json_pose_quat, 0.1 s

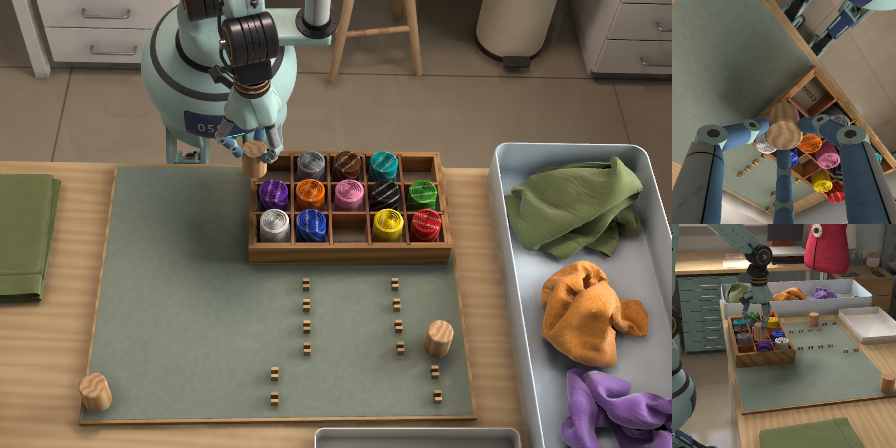R 303 73 1003, 1 0 -100, -23 97 -1, 38, tips 0 -27 146, 23 14 146, -23 13 146. Base. Camera 1337 86 2206, -58 8 -81, 7 100 5
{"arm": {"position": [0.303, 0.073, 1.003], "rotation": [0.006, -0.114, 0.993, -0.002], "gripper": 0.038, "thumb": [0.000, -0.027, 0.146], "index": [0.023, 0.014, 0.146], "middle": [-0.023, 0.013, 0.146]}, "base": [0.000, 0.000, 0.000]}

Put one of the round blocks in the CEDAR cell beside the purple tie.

{"arm": {"position": [0.269, 0.101, 0.987], "rotation": [0.002, -0.114, 0.993, 0.001], "gripper": 0.023, "thumb": [0.000, -0.016, 0.141], "index": [0.008, 0.006, 0.139], "middle": [-0.009, 0.005, 0.139]}}
